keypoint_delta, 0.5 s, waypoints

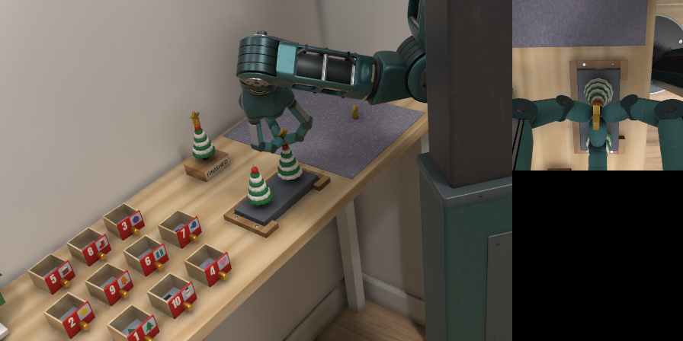R -62 635 1025, 12 98 17, 31 13 -94, 8, tips 0 -15 137, 12 7 137, -6 3 135. Base. Camera 1592, -10 55 83, 99 17 0

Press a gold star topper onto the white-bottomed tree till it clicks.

R501514501500500491496498505t500516488i479488482m517490483 B500500500
